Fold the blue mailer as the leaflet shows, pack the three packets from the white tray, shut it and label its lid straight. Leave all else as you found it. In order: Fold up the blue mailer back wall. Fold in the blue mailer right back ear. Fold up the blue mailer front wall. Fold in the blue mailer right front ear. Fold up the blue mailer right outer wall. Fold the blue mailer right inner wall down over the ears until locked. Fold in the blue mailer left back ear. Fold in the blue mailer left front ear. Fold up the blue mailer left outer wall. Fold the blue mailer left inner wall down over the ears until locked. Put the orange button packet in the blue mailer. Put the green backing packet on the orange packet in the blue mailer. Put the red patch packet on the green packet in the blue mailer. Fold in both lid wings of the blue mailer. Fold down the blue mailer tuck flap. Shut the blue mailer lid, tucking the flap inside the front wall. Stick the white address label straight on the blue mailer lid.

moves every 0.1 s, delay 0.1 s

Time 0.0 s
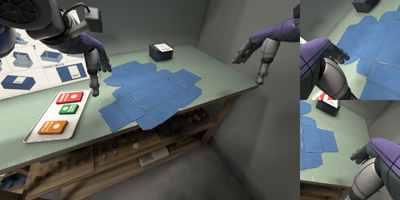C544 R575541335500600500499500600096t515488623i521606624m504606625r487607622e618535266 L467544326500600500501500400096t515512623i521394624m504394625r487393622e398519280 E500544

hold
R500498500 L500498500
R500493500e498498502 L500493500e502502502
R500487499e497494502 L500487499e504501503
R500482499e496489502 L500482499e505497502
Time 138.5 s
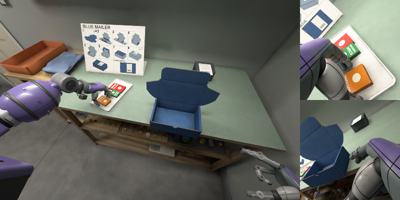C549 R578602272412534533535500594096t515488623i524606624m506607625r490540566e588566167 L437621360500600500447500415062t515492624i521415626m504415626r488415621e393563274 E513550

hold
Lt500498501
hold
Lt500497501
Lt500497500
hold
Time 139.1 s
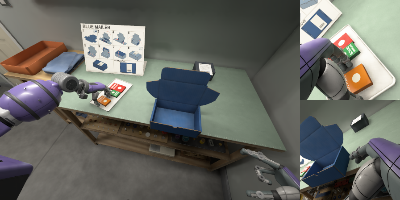C549 R578602272412534533535500594096t515488623i524606624m506607625r490540566e588566167 L437621360499600499447499415061t515492624i521415626m504415626r488415621e393563274 E513550

Lt501497500
Li500499500m500501500r500501500
Lt500495500i500503500m500505500r500505500
hold
Lm500505500r500505500
Lt500495500i500504500m500505500r500505500
Li500504500m500505500r500505500
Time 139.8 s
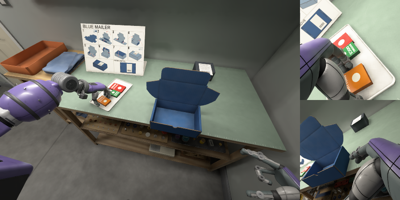C549 R578601272412534533535500594096t515488623i524606624m506607625r490540566e588566167 L437621360499600499447499415057t515491624i521418626m504421626r488421621e393563274 E513550

Lt500494500i500505499m500506499r500505500
Li500506499m500506499r500505500
Li500506500m500505500r500505500
Lt500494500m500504500r500505500
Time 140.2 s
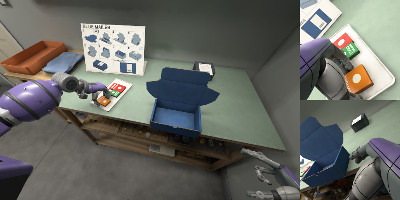C549 R578601272412534533535500594096t515488623i524606624m506607625r490540566e588566167 L437621360499600499447499415050t515491624i521425625m504428625r488427621e393563274 E513550

Lt500498500i500504500m500504500r500505500
Li500506500m500505500r500505500
Li500506500m500505500r500505500
Li500505500m500504500r500505500
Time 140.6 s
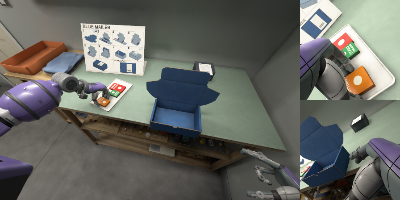C549 R578601272412534533535500594096t515488623i524606624m506607625r490540566e588566167 L437621360499600499447499415045t515492624i521431625m504433625r488433621e393563274 E513550

Li500506500m500505500r500505500
Lt500496501i500501500m500501500
Lt501487500i500505499m500501499
Lt501478498i500508497m500503498
Lt502473496i500511496m500505497r500503499
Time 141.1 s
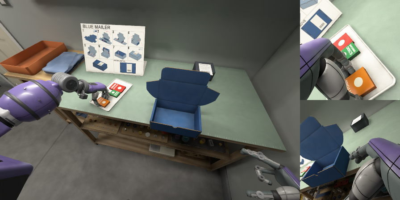C549 R578601272412534533535500594096t515488623i524606624m506607625r490540566e588566167 L437621360499600499447499415042t515492624i521435626m504435625r488438622e393563274 E513550

Lm500505498
Lt501473496i499512496m500506498
hold
Li499512497
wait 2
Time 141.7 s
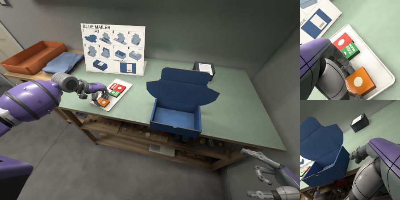C549 R578601272412534533535500594096t515488623i524606624m506607625r490540566e588566167 L436621360499600499447499415040t515491624i521435625m504436625r487438622e393563274 E513550

hold
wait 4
L500491500
L501474499
L507463497502503499500t502475496i500514496m501507498
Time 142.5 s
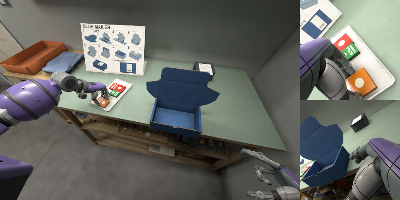C549 R578601272412535533535500594096t515488623i524606624m506607625r490540566e588566167 L437616360499600499447499415012t516470622i520445623m504440623r488440621e392561273 E513550

L515465492501508499500t501490498i500508498m500507500r500502500
L524475488500513500500t500494499i500506499m500506500
L524487488500513500500t498508504i501494504m500499503r500503501
L514496494500508499500t499506504i501496503m500501502r500504501
